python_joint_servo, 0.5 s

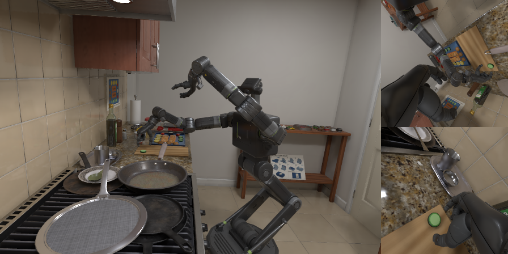R joints 80 25 -47 65 50 -79 16, 688 -202 973, -1 1 -100, 98 17 -1, 40, tips 15 9 124, 15 84 125, 7 44 74, -10 40 66, -22 39 60. L joints 125 20 -74 55 133 -83 -132, 548 1 1325, 66 -63 -40, 74 46 49, 66, tips 15 -6 124, 24 -88 125, 6 -87 126, -10 -40 66, -22 -39 60. Torso joints 243. Base. Camera 959 1204 1417, -37 -90 -22, -93 37 6
right.servo_j([1.395, 0.441, -0.827, 1.127, 0.868, -1.385, 0.285])
right.gripper.move(0.040)
right.move_thumb(0.015, 0.009, 0.124)
right.move_index(0.015, 0.084, 0.125)
right.move_middle(0.007, 0.044, 0.074)
right.move_ring(-0.010, 0.040, 0.066)
right.move_little(-0.022, 0.039, 0.060)
left.servo_j([2.187, 0.344, -1.295, 0.966, 2.314, -1.455, -2.310])
left.gripper.move(0.066)
left.move_thumb(0.015, -0.006, 0.124)
left.move_index(0.024, -0.088, 0.125)
left.move_middle(0.006, -0.087, 0.126)
left.move_ring(-0.010, -0.040, 0.066)
left.move_little(-0.022, -0.039, 0.060)
torso.move(0.243)
base.move(0.000, 0.000, 0.000)

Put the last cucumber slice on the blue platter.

right.servo_j([1.366, 0.409, -0.847, 1.078, 0.826, -1.315, 0.293])
right.move_ring(-0.010, 0.040, 0.067)
right.move_little(-0.021, 0.039, 0.059)
left.servo_j([2.187, 0.345, -1.295, 0.968, 2.314, -1.455, -2.310])
left.gripper.move(0.067)
left.move_middle(0.006, -0.088, 0.126)
left.move_little(-0.021, -0.039, 0.060)
